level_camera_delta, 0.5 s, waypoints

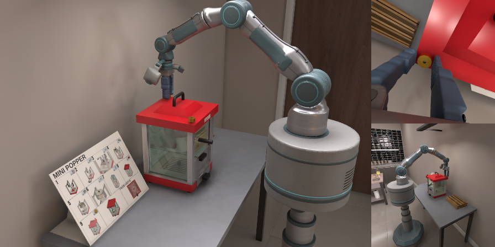R -92 596 1747, 0 100 1, -31 1 -95, 38. Base. Camera 959, 0 39 92, 100 0 0

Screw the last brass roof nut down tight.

R519500506500365499500 B500500500
